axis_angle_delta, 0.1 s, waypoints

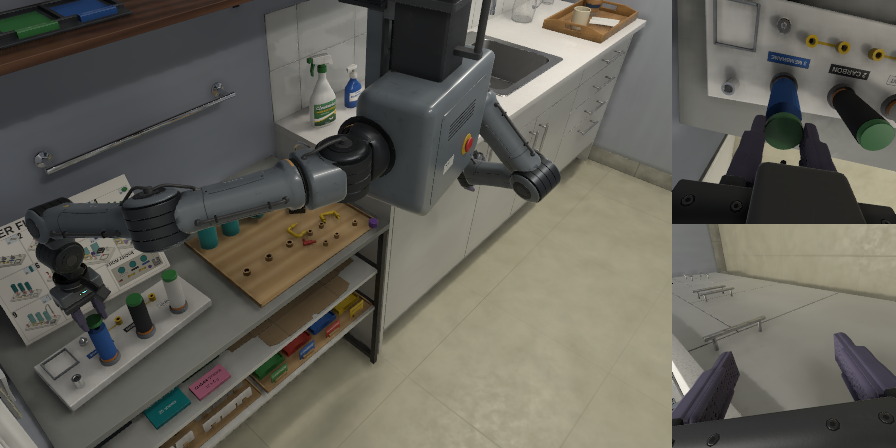R 18 -594 66, -4 -71 -70, -2 70 -71, 94. L 498 588 181, 0 -1 -100, -11 -99 1, 36. Base. Camera -387 925 1118, 41 -64 -65, -84 -54 0

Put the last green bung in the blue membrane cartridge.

right position: 0.0 0.1 -0.1; rotation: 0.24 -0.96 0.12 0.1
left position: 0.0 0.1 0.0; rotation: 0.14 -0.91 -0.39 0.5; gripper: 0.0
base: 0.0 0.0 0.0
